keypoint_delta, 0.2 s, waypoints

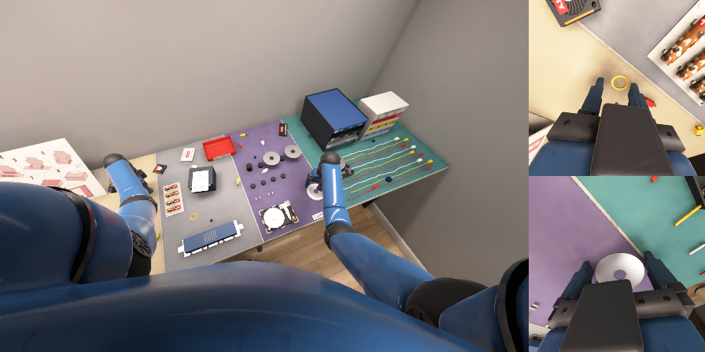R 274 809 441, 0 100 0, 98 0 -19, 94. L -599 796 419, 0 100 0, 75 0 -66, 46. Base. Camera 821, 0 85 53, 100 0 0

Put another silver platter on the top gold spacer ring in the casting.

R497502493502501498502499498 L500499501500500498501501499 B500500500
